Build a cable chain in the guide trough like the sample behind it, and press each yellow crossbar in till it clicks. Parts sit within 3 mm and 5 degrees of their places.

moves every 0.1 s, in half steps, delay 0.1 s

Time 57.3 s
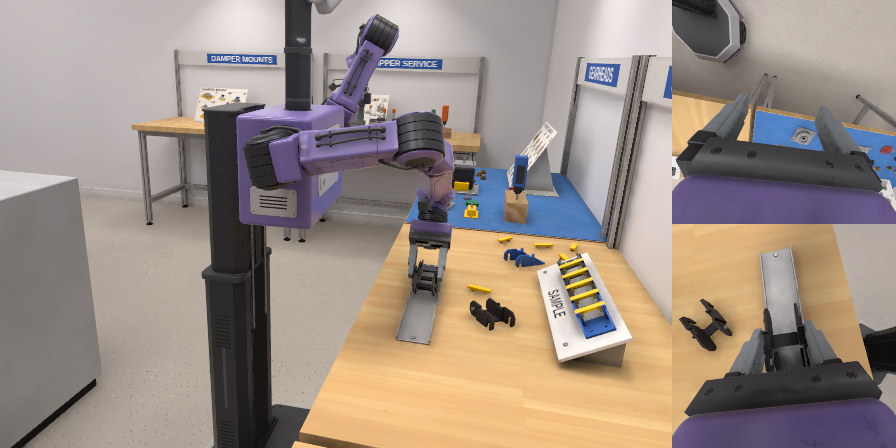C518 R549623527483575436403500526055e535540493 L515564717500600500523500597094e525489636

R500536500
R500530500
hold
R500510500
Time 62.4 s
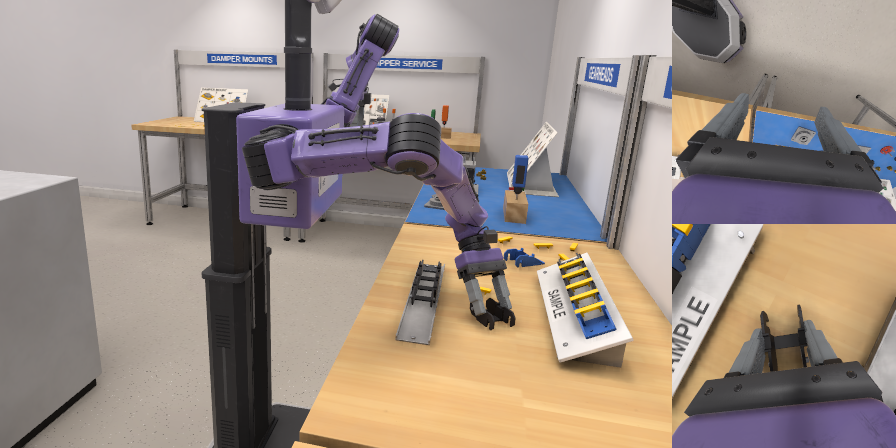C518 R583629504521579442406500466055e530538480 L515564717500600500523500597094e525489637

R487440504500466500500
R483452505500456500500
R481466507500450500500
R481478507501450502500
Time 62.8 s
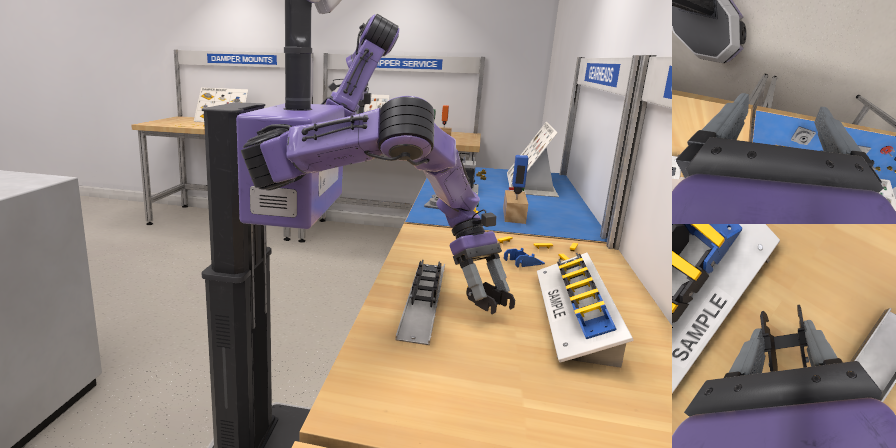C518 R581620504533579448415500447055e525530474 L515564717500600500523500597094e525489637

R481484507501450502500
R479488508501450502500
R480488510500450500500
R480492510500448500500
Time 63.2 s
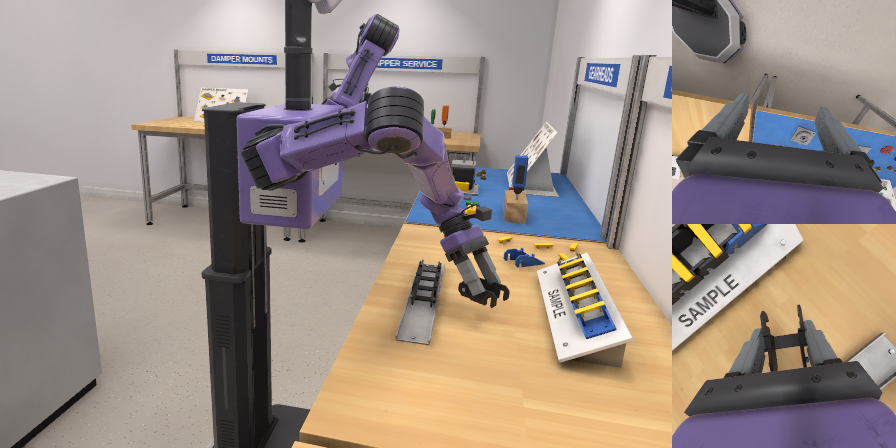C518 R578618506546579459434500425055e519527467 L515564717500600500523500597094e525489637

R480494510500450500500
R478496510500450500500
R478496510502450499500
R478496510502448499500e449492459
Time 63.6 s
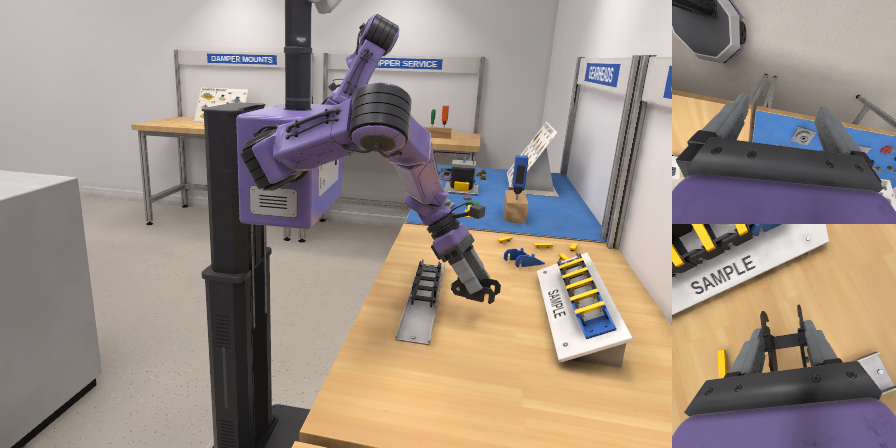C518 R574617507556579474458499409055e512526460 L515564717500600500523500597094e525489637

R478496510502448499500e447496459
R476498511500448500500e447500461
R475500514500450500500
R475500514500450500500
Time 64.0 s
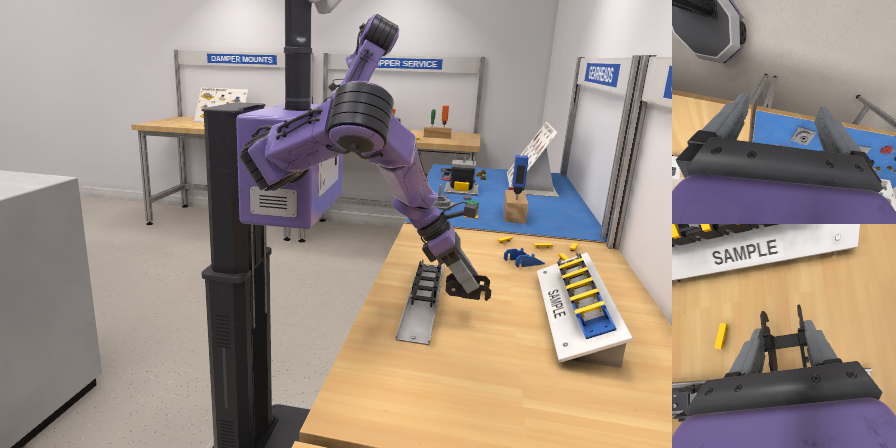C518 R571617509560579489482500402055e506525455 L515564717500600500523500597094e525489637

R474500512500450500500
R474500512500450500500
R474500512502450499500
R474500512502448499500
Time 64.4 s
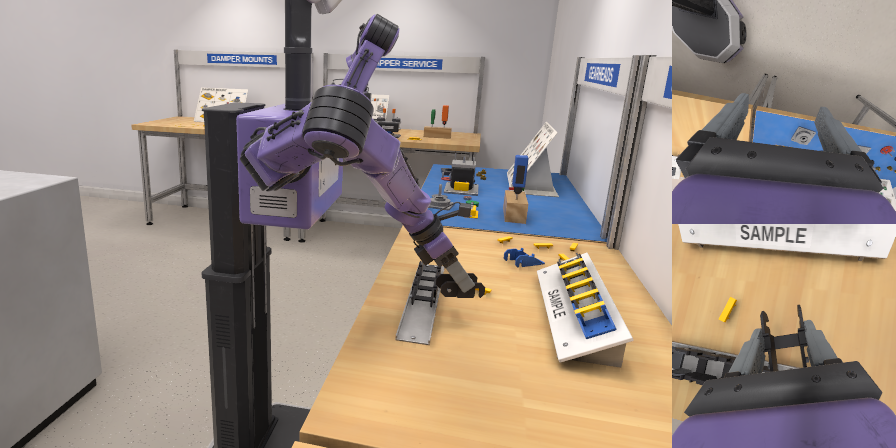C518 R566617511561579508514499401055e495527448 L515564717500600500523500597094e525489636

R474500512502448499500
R474500512500448500500
R472500510500450500500
R470502511500450500500
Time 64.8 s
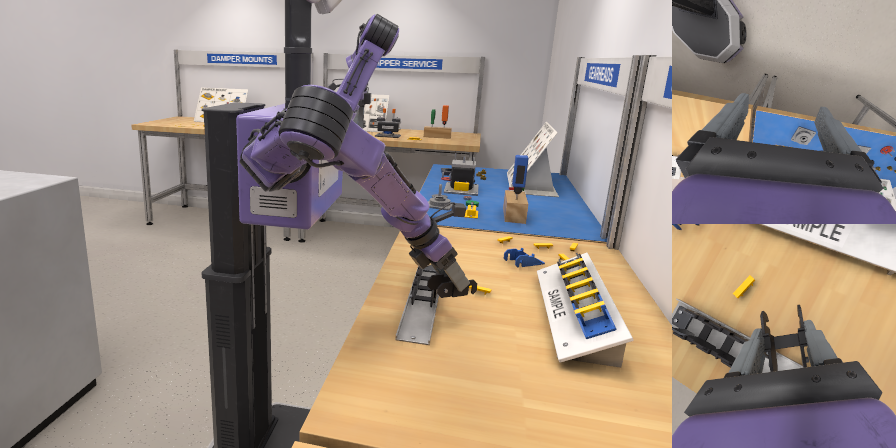C518 R562617513556579526542500409055e488526445 L515564717500600500523500597094e525489636

R470502511500450500500
R470504511500450500500
R472502510500450500500
R471502508500450500500
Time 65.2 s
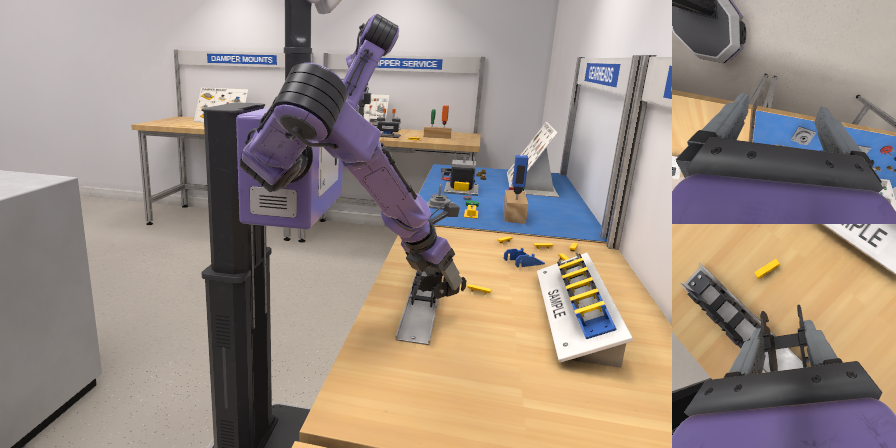C518 R557617514547579540566500425055e488516450 L515564717500600500523500597094e525489636

R471502508500450500500e554408601
R469504507501450502500e551432591
R467506508501448502500e544456573
R465508508501448502500e538474558
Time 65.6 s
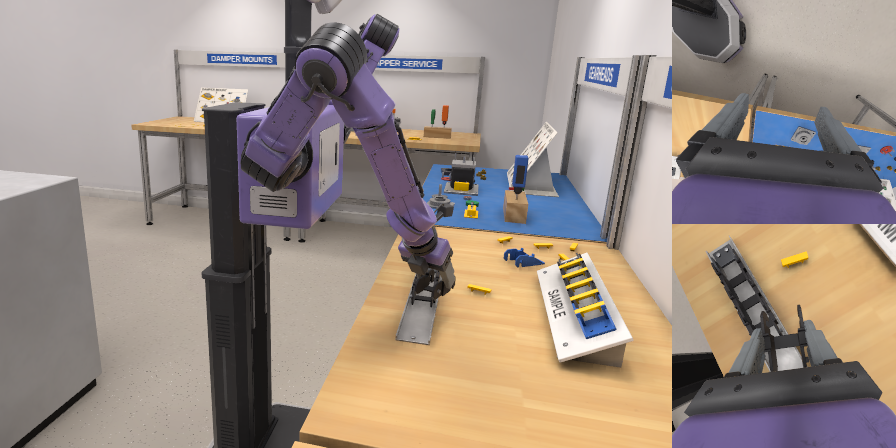C518 R552618516533579552584500446055e495503465 L515564717500600500523500597094e525489636

R466508506500450500500
R471508506500458500500
R478506504500466500500
R487504504500478500500
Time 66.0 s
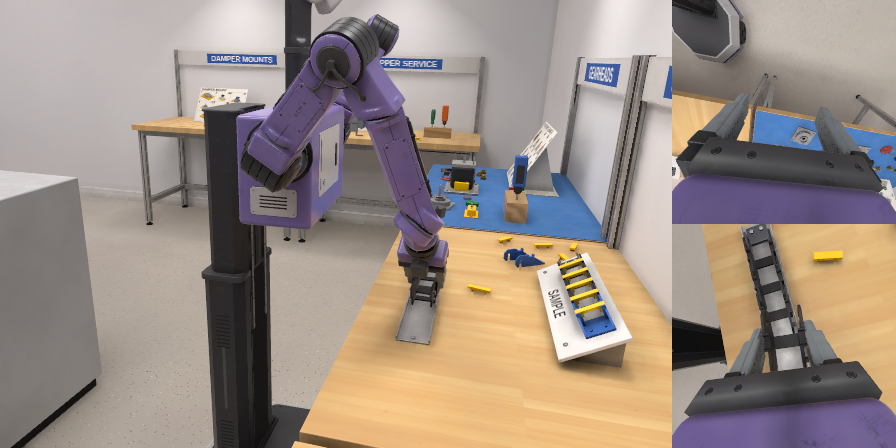C518 R547619516519579558595500469055e500502471 L515564717500600500523500597094e525489636

R494502500500488500500
R496500499500494500500
hold
R498500501
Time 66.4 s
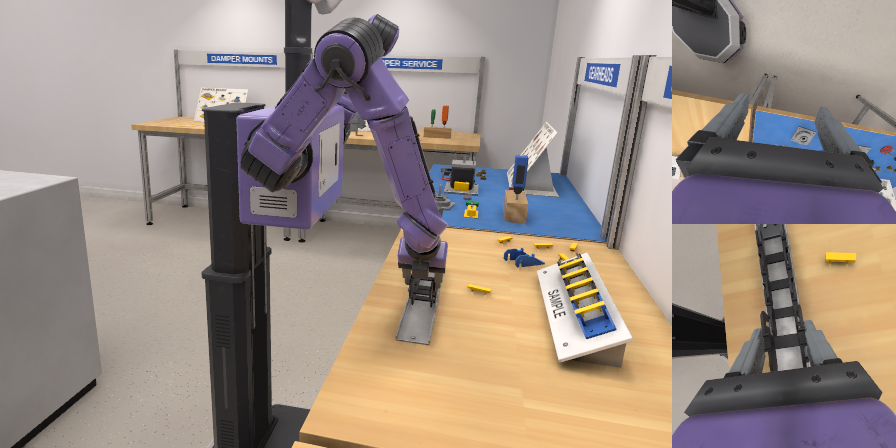C518 R546619516516579559597500474055e501502472 L515564717500600500523500597094e525489636

hold
hold
R502506501
R502514499
R500526500
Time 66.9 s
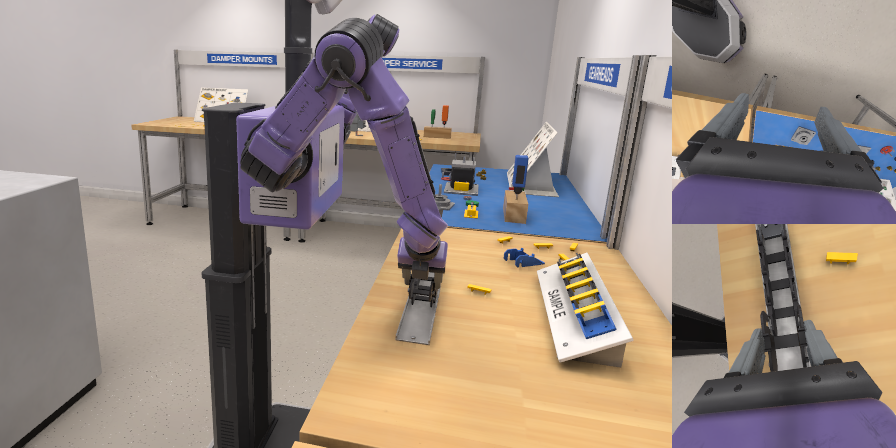C518 R547620517516579559597500475055e501502472 L515564717500600500523500597094e525489636

R500536500
R500542500
R500542500
R500538500
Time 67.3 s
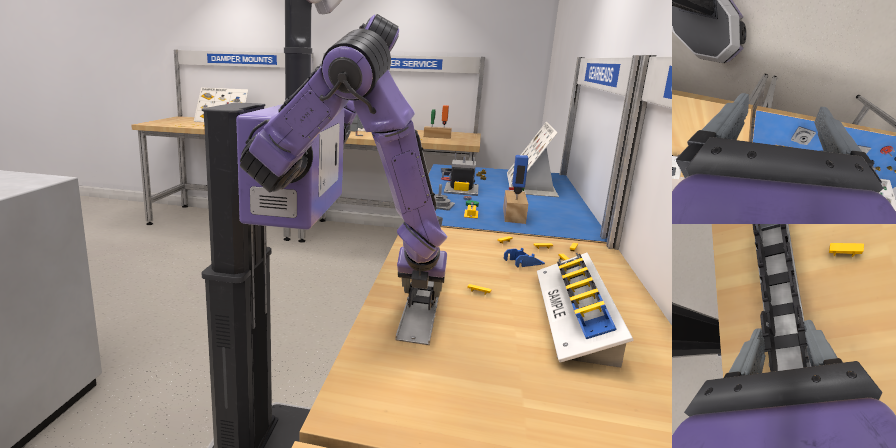C518 R547626517516579559597500475055e504506469 L515564717500600500523500597094e525489636

R500530500
R500518500500500500500
R500508500
hold
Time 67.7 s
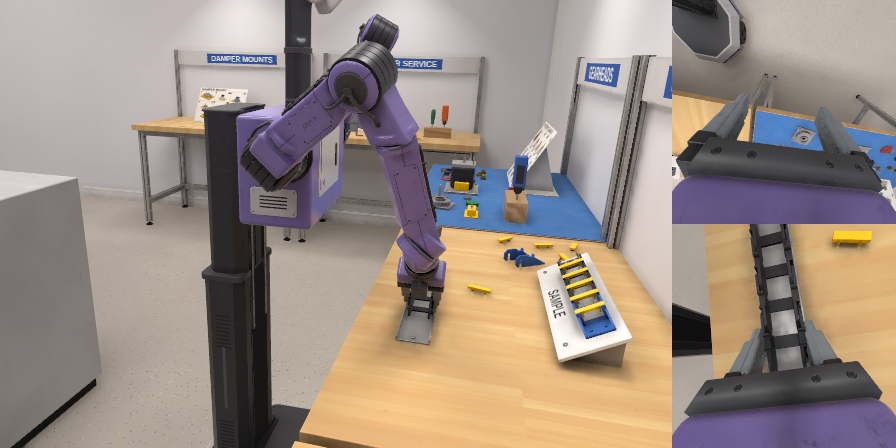C518 R547630517516579560597500475055e506511467 L515564717500600500523500597094e525489636

hold
hold
R498504501500500500520
hold
R500502500
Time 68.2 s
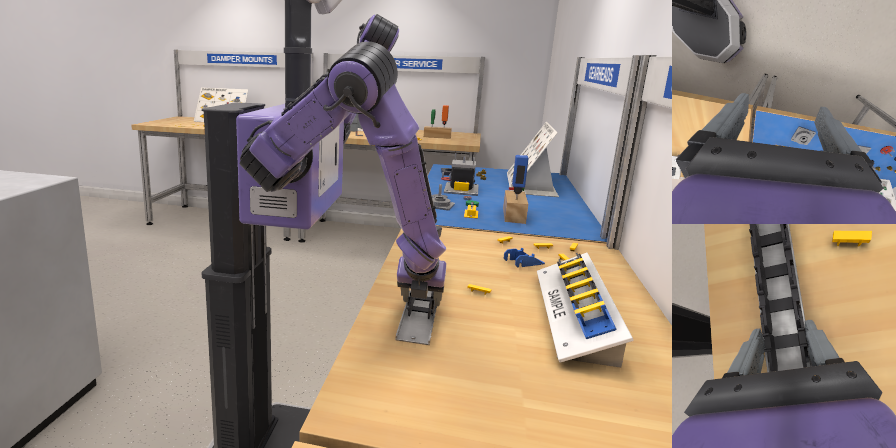C518 R546630517516579559597500475075e507511466 L515564717500600500523500597094e525489636

hold
R500486500
R500466500
R501436498
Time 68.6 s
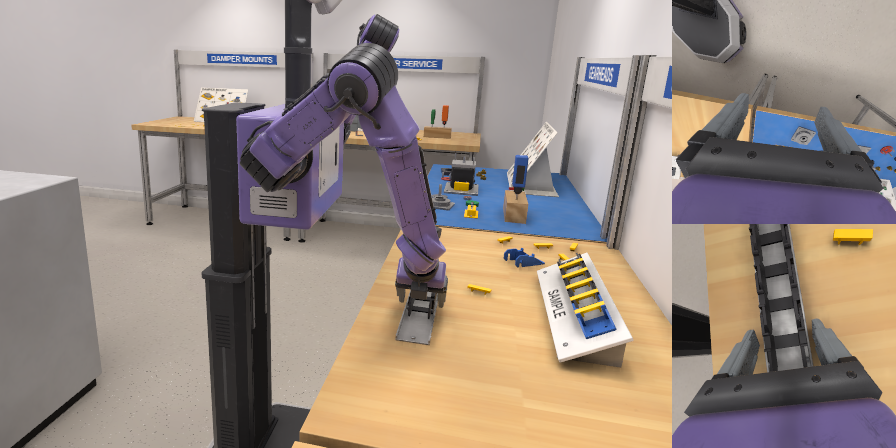C518 R547630517516579559597500475075e506510467 L515564717500600500523500597094e525489636

R502404493500504500500
R506382486500508500500
R512372476500516500500
R519380459502524501500
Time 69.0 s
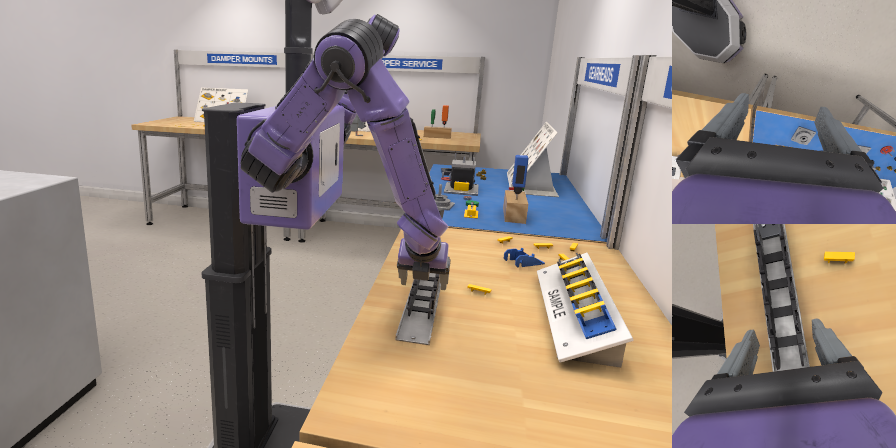C518 R547615515518579559596499472075e495496475 L515564717500600500523500597094e525489636

R527396442502534501500
R533422428502542499500
R537450421502546499500e458478514
R538474416502548499500e478492502
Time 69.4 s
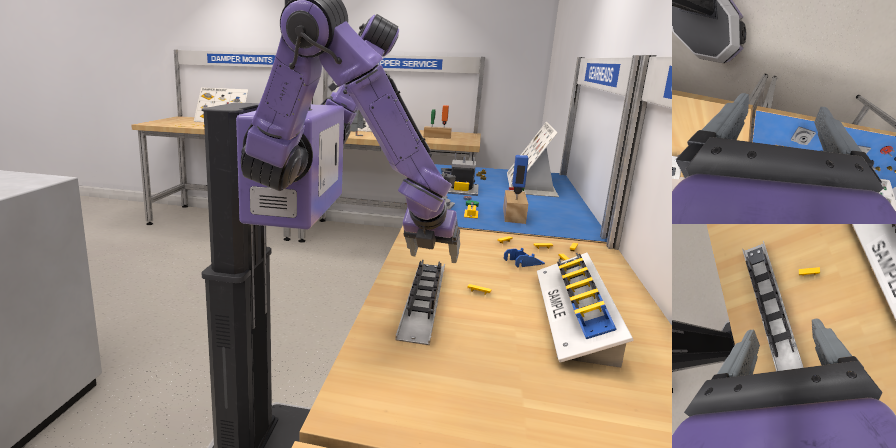C518 R551599508527578556591500458075e485490480 L515564717500600500523500597094e525489636

R538490416502548499500e490500493
R538498414502548499500e494504485
R536502415501548498500e497508482
R536506415501548498500e498510480
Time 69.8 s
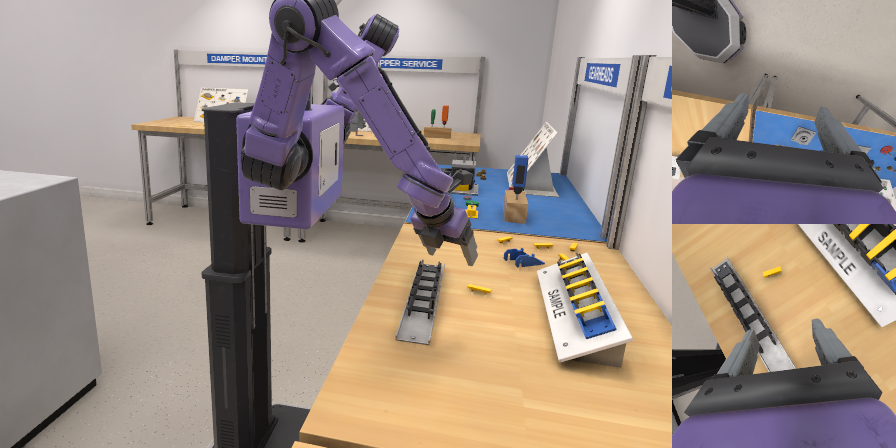C518 R558596493543578547574500432075e482489478 L515564717500600500523500597094e525489637

R536510415499548498500e502512477
R532512422500544500500e504514476
R527514434500538500500e504512478
R518512453500528500500
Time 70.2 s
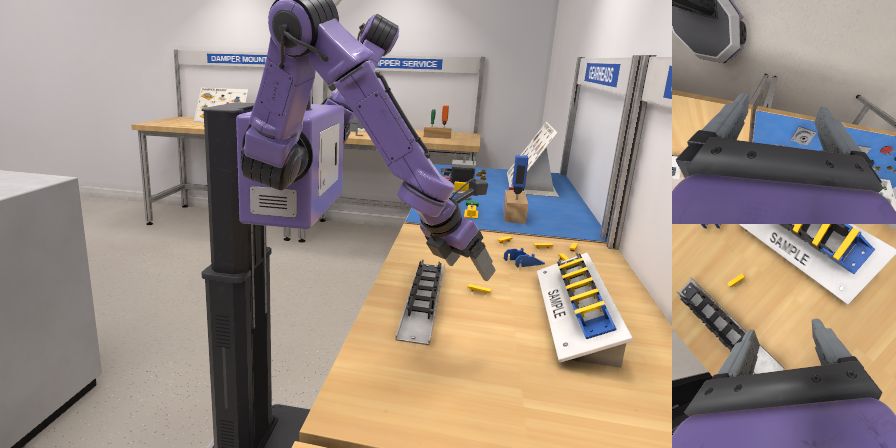C518 R563597481553577536556500417075e483491475 L515564717500600500523500597094e525489637

R511508472
R504504486499508498500
R503500495
hold
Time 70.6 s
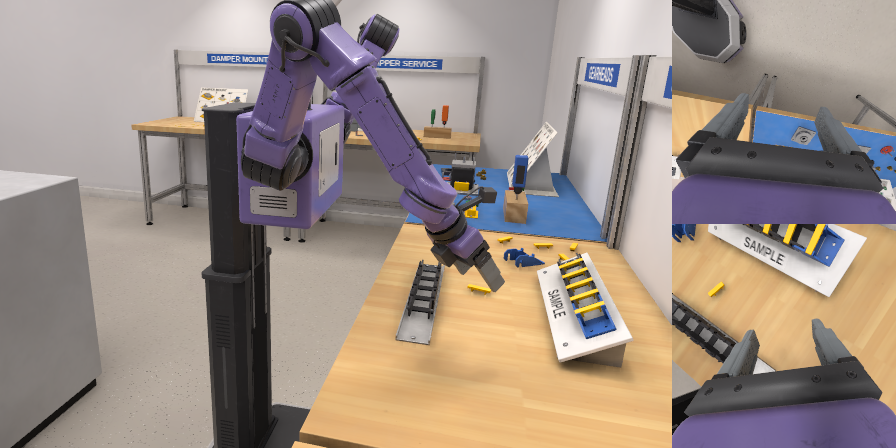C518 R566599475557577529545500411075e483492473 L515564717500600500523500597094e525489637

hold
R500500500
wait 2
L502502501
L511506503502498499500
L523516506502494499500e505502503
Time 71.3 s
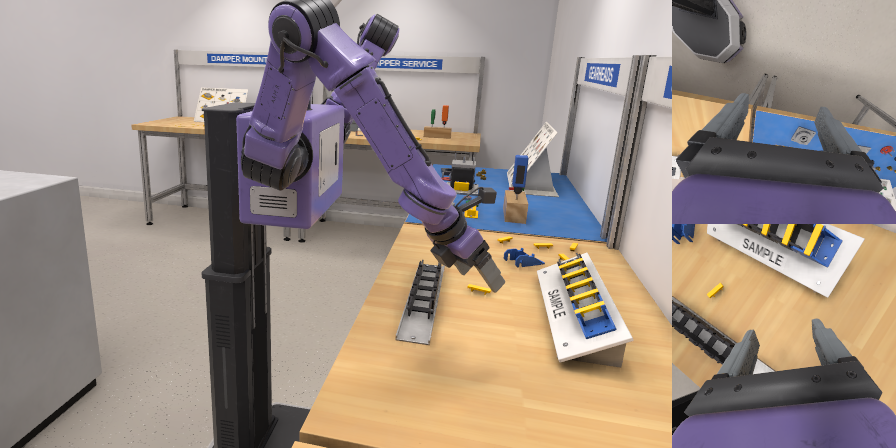C518 R566599475557576529545500411075e483492473 L515564717500600500523500597094e526489637

L538526508504490501500e505504503
L552536508504486501500e507504504
L569546509508484498500e510506505
L585556507509480495500e514508506
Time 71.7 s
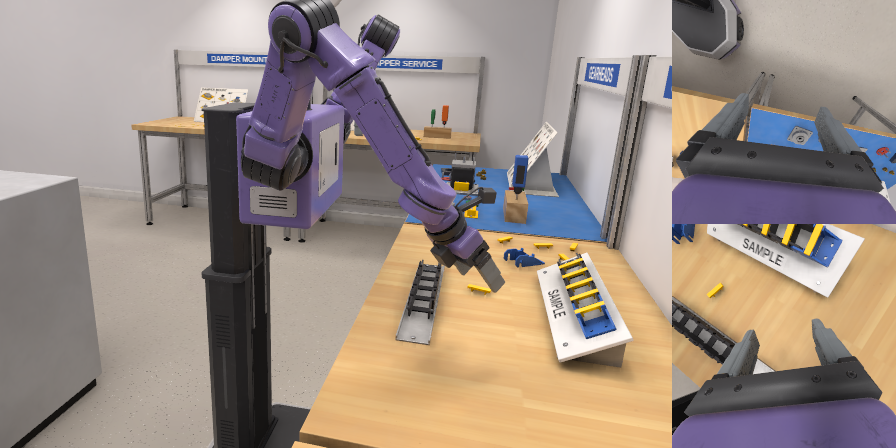C518 R566599475557576529545500411075e483492473 L521568719499600502517498599094e527489637

L602566502508476493500e514510506
L617574495510472493500e517512508
L633582485509470489500e519512507
L646590470510468485500e521514508
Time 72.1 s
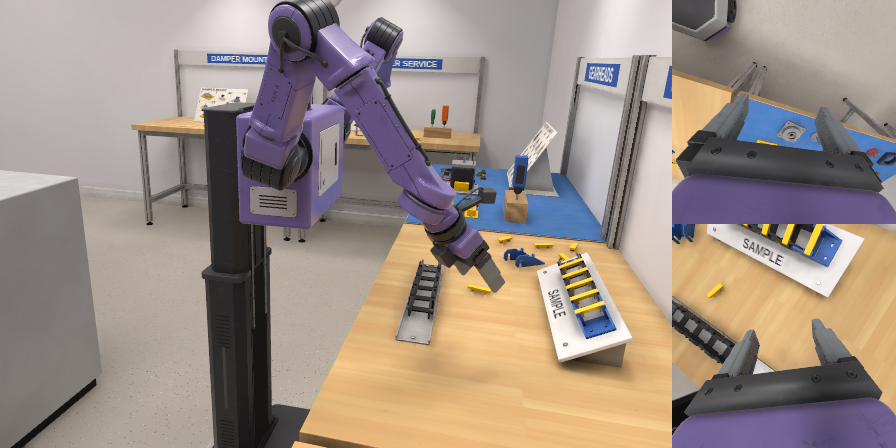C518 R566599475557576529545500411075e483492473 L538579719501600507503493600094e530491639

L658596455508464479500e521514508
L668600433507460475500e521516507
L676598410504458470500e521516508
L681596385498456463500e521516507
